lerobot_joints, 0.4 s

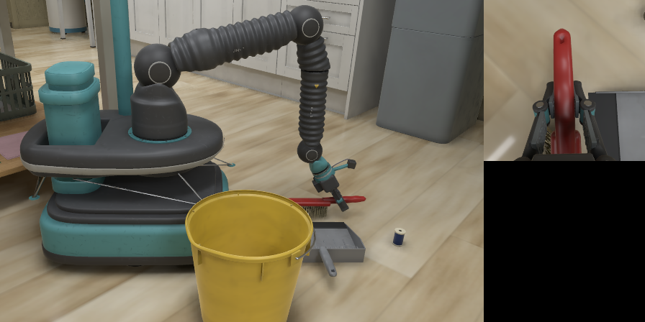R joints -11 69 108 12 -31 -1, 642 93 45, 56 0 -83, 1 -100 0, 20. Torso joints 50. Camera 205 -1216 798, 7 91 -42, 100 -5 4
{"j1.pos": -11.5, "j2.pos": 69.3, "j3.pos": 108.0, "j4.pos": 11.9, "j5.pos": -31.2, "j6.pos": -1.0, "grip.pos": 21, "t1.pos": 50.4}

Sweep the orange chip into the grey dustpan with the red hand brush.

{"j1.pos": -7.4, "j2.pos": 66.8, "j3.pos": 110.5, "j4.pos": 7.9, "j5.pos": -31.1, "j6.pos": -1.0, "grip.pos": 0, "t1.pos": 50.5}
